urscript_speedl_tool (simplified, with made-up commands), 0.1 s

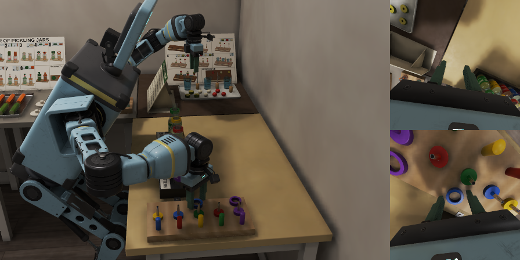R 12 819 1077, -1 100 0, -62 0 -78, 53. L 1 601 1788, 0 100 -1, 33 -1 -94, 42. Base. Camera 861, 0 46 89, 100 -1 0

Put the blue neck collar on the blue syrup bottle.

right: speedl(in_tool([0.000, -0.001, 0.008, 0.00, 0.00, 0.00]), a=5)
right: rq_move(132)
left: speedl(in_tool([0.000, 0.000, 0.000, 0.00, 0.00, 0.00]), a=5)
left: rq_move(158)
set_base([0.000, 0.000, 0.00])
